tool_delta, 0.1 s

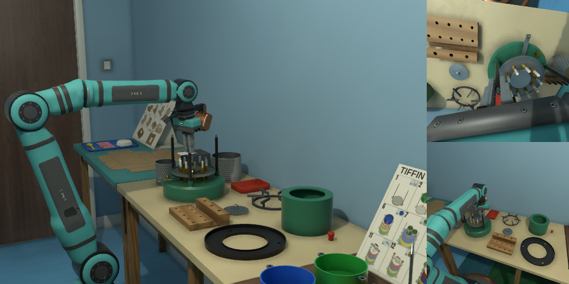R -96 404 1875, 7 99 7, -70 0 71, 11. Camera 614, 0 20 98, 100 2 0

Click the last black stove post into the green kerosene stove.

R500500500500500500517
